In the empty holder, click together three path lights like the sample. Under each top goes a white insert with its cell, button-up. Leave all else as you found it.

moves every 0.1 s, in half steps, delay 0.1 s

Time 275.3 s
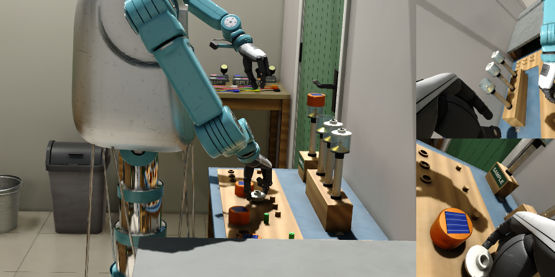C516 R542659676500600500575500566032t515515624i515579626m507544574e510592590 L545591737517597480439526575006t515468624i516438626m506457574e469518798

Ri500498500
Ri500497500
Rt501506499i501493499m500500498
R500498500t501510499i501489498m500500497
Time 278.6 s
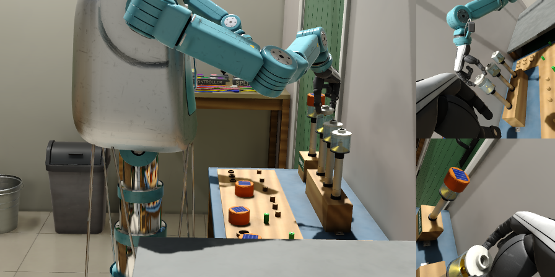C516 R589598690500600500574500567029t515517624i516576625m507545562e540560608 L545591737517597480439526575006t515468624i516438626m506457574e469519798

R502514500
R500512500
R500510500
R500506500
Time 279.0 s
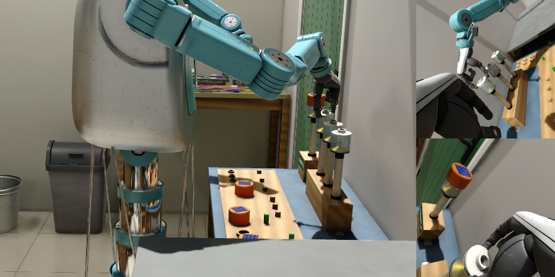C516 R589601690500600500574500567029t515517624i516576625m507545562e539562609 L545591737517597480439526575006t515468624i516438626m506457574e469519798

hold
hold
R500502500t501509499i500492499
R500504500t500503500i500497500
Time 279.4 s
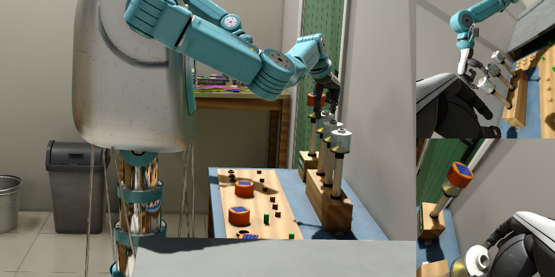C516 R589602690500600500574500567029t515517624i516576625m507545562e539562609 L545591737517597480439526575006t515468624i516438626m506457574e469519798

Rt500499500i500501500
Rt500499500i500501500
Rt500498500i500502500
Rt500498500i500502500
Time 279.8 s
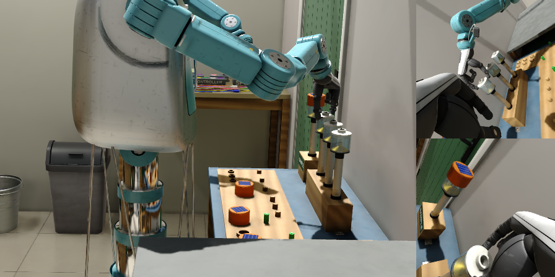C516 R589602690500600500574500567032t515515624i515578625m507545562e539562609 L545591737517597480439526575006t515468624i516438626m506457574e469519798

Rt500494500i500506500m500499502
R500494500m500499506
R500480500
R494464494500502500500i500502500m500500506
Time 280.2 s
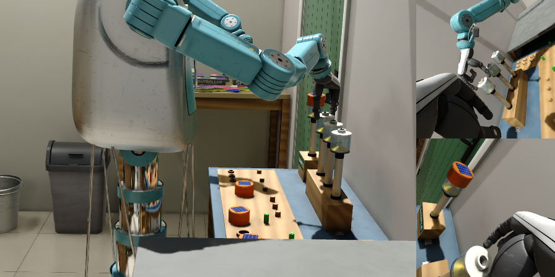C516 R589601690500600500574500567039t515510625i515583625m507544566e539562609 L545591737517597480439526575006t515468624i516438626m506457574e469519798

R482452484500504500500m500500506
R462456468500506500500t501506500i500495500m499499506e504490460
R441474447500510502500t500512500i500489500
R433498429500514502500i500488500
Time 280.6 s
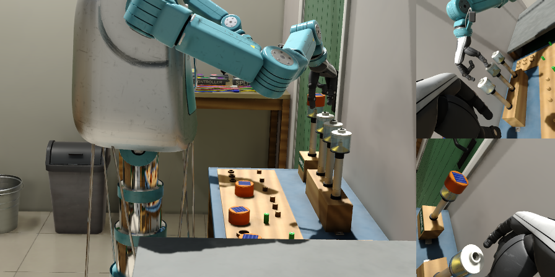C516 R583592685500600500577500564036t515511625i515582625m506543573e540560604 L545591737517597480439526575006t515468624i516438626m506457574e469518798

R441520417500516502500t500510500i500489500
R453536411498514502500t500503500i500495500
R463546410498514502500t500503500i500496500
R471550408500514500500t500499500i500499500
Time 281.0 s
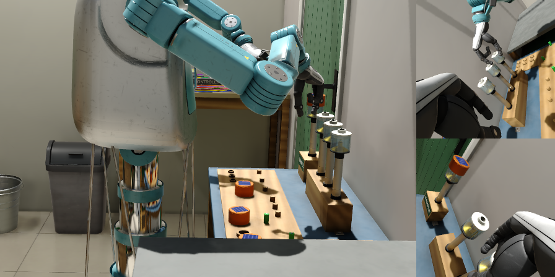C516 R572597667500600500583500556020t515522625i515570626m506543574e535566587 L545591737517597480439526575006t515468624i516438626m506457574e469518798

R473552408500514500500t500504499i500494499m500501499e451518415
R473552408498514502500t500502500i500499500m500501500
R473552410498514502500t500503499i500497499
R475550410500514500500t500501500i499502500
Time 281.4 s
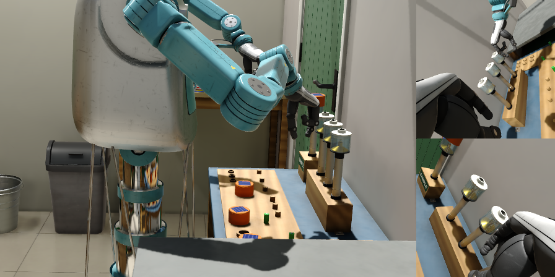C516 R566607650500600500588500548017t515524624i516567625m506544573e524571569 L545591737517597480439526575006t515468624i516438626m506457574e469519798

R475550410500514500500
R473552410500514500500
R473552410500514500500
R473550408500514500500
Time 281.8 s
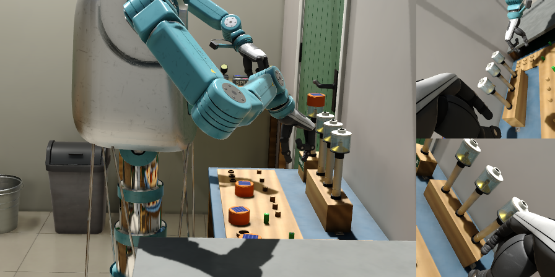C516 R560619628500600500593500537017t515525624i515569625m506544574e509571553 L545591737517597480439526575006t515468624i516438626m506457574e469518798

R475550408500514500500e441468445
R475552410500514502500
R475552410498514502500
R473550410498514500500
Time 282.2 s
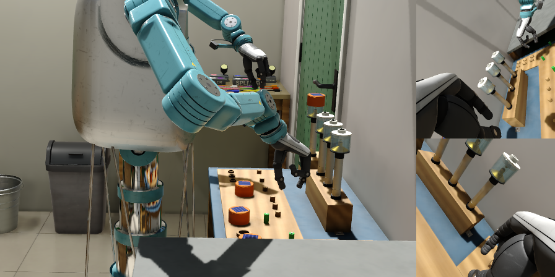C516 R555630609499600501596500527017t515525624i515569625m506544574e496565541 L545591737517597480439526575006t515468624i516438626m506457574e469519798

R473550410500514500500
R473550408500514500500
R475550410500514500500
R475546418500512500500
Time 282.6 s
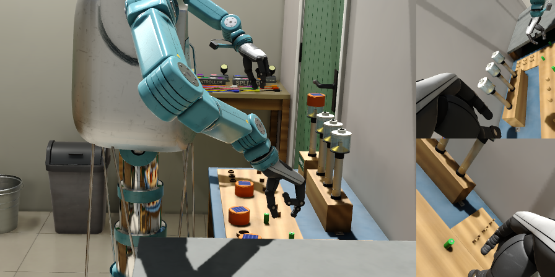C516 R549641589500600500598500517017t515525624i515569625m506544574e485558535 L545591737517597480439526575006t515468624i516438626m506457574e469518798

R479540430500510500500
R485532446500508500500
R490526466500506500500
R496520484
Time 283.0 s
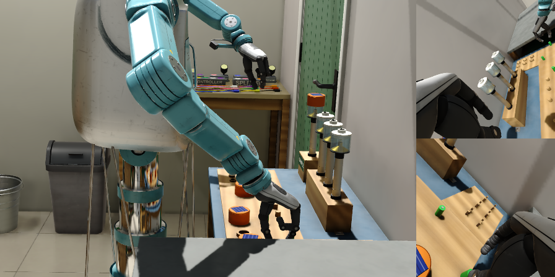C516 R545649575500600501599500511017t515525624i515569625m506544574e480555532 L544591737517597480439526575006t515468624i516438626m506457574e469518798

R498510496
hold
hold
hold
R502508498
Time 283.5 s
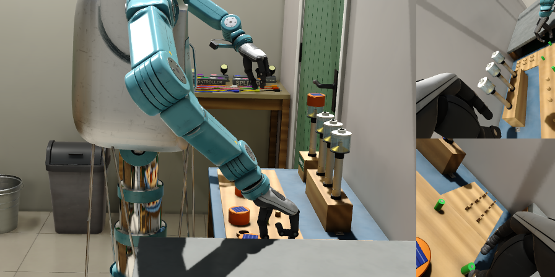C516 R544651574500600501600500510017t515525624i515569625m506544574e480556532 L544591737517597480439526575006t515468624i516438626m506457574e469518798

R502516498498500500500t500502500i500498500
R502524500t500504500i500496500
R500528500t500504500i500496500
R500524500t500504500i500495500
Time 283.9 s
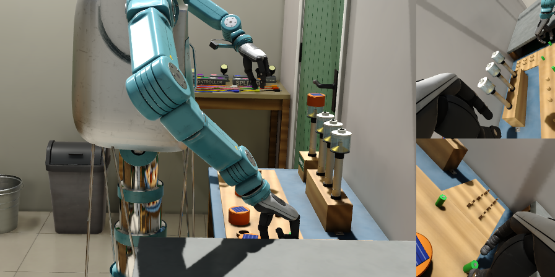C516 R545654574500600500600500510013t515527624i515567625m506544574e480558533 L545591737517597480439526575006t515468624i516438626m506457574e469518798

R500516500t500504500i500495500
R500508500i500495500
Rt500503500i501495500
Rt500503500i501495500
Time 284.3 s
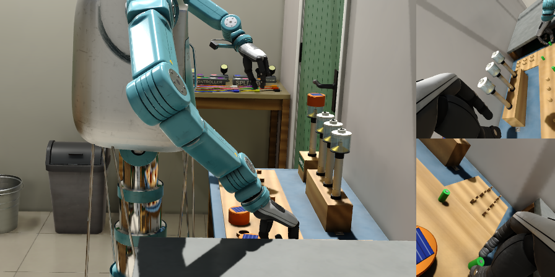C516 R545657574500600500600501510006t515531624i515562625m506544574e480561535 L545591737517597480439526575006t515468624i516438626m506457574e469518798

Rt500504500i501495500
Ri500495500
Rt500502499i500497499
R500498500t501506498i501494497m500500498
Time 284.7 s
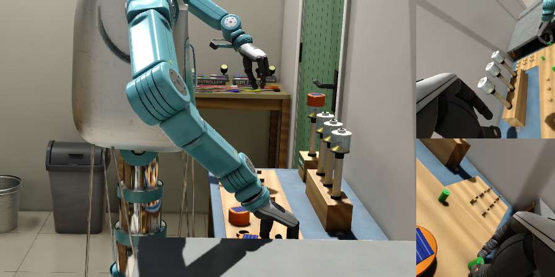C516 R545657574500600500600500510003t515533625i516558626m506544574e480561535 L545591737517597480439526575006t515468624i516438626m506457574e469518798

R500486500t501510497i502490496m500500497
R502470502i502491497
R510456512t501510497i501491497m500500497
R520446528500496500500m500500497
